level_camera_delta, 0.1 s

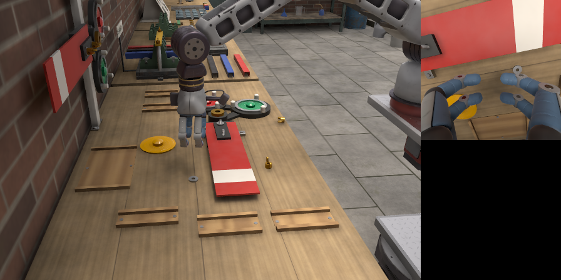R -47 453 847, 1 100 0, -9 0 -100, 30, tips 18 -23 130, 18 23 131, -18 23 130, -18 -23 130. Base. Camera 522, 0 47 88, 100 1 0

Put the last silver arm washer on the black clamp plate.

R488515456500500500500t500500500i500500499m500500500r500500500 B500500500
